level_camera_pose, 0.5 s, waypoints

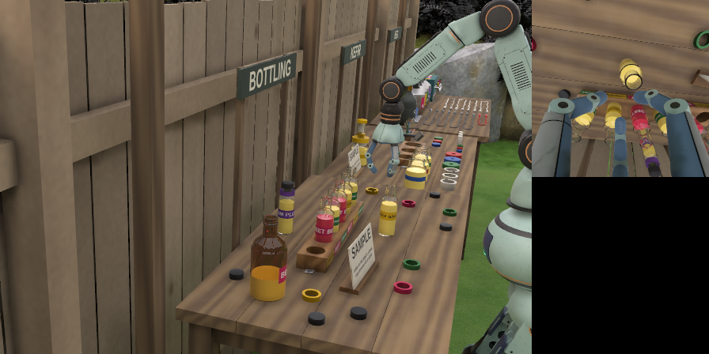R 392 540 1869, 0 100 0, -67 0 -74, 45, tips 0 -30 146, 26 15 146, -26 15 147. Base. Camera 743, 1 30 96, 100 -4 0
R598635717500600500433500426045t500500500i500500500m500500500 B500500500

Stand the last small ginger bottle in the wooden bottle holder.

R602637711500600500433500426045i501500500m499500500
